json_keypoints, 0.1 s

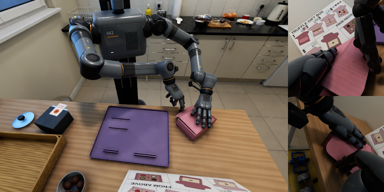R 449 216 896, -5 -3 -100, 94 34 -6, 96, tips 17 -13 122, 29 106 124, 6 107 125, -13 40 67. L 567 303 871, 31 -23 -92, -80 46 -38, 29, tips 59 -103 74, 33 -142 96, 6 -153 101, -22 -144 97. Camera 884 -88 1481, -66 18 -73, 27 96 -1
{"right": {"points": [455.6, 219.7, 1015.3, 395.0, 196.2, 898.9, 503.7, 236.2, 892.1], "thumb": [17.3, -13.0, 121.9], "index": [29.0, 105.8, 123.5], "middle": [5.6, 106.8, 124.7], "ring": [-13.1, 40.1, 66.8]}, "left": {"points": [530.5, 331.2, 981.5, 547.7, 314.5, 861.4, 586.6, 292.0, 879.9], "thumb": [59.5, -102.9, 73.8], "index": [33.3, -142.5, 96.4], "middle": [5.6, -153.4, 101.2], "ring": [-21.9, -144.5, 97.1]}}

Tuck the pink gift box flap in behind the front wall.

{"right": {"points": [462.0, 221.6, 1010.2, 402.8, 198.6, 893.0, 511.5, 238.6, 887.6], "thumb": [17.4, -12.5, 121.6], "middle": [5.6, 106.9, 124.6], "ring": [-13.0, 40.2, 66.7]}, "left": {"points": [536.9, 334.0, 988.2, 543.1, 312.8, 868.0, 581.5, 292.0, 882.4], "thumb": [58.1, -103.0, 73.9], "index": [33.3, -140.9, 99.1], "middle": [5.6, -151.4, 103.5], "ring": [-21.7, -143.6, 97.9]}}
